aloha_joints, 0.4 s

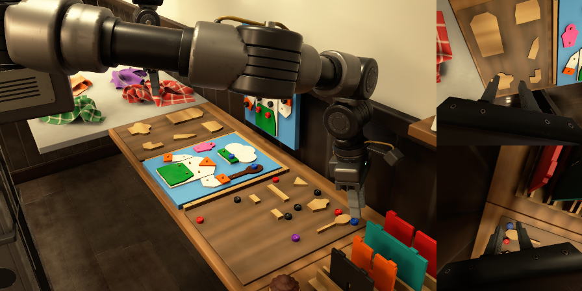R joints 81 31 -105 59 -67 -7 -12, 640 -379 52, 12 -13 -98, -75 -66 0, 29. L joints 104 37 -125 137 -64 -10 -13, 365 262 149, 0 0 -100, -28 -96 0, 41. Torso joints 893. Base. Camera 153 -964 607, 27 83 -48, 94 -34 -6
[1.823, 0.649, -2.179, 2.392, -1.112, -0.178, -0.219, 0.37, 1.408, 0.533, -1.832, 1.027, -1.166, -0.123, -0.201, 0.26, 0.893, 0.000, 0.000, 0.000]

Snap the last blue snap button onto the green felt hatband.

[1.823, 0.650, -2.179, 2.390, -1.111, -0.177, -0.221, 0.37, 1.375, 0.504, -1.829, 0.968, -1.155, -0.121, -0.170, 0.26, 0.893, 0.000, 0.000, 0.000]
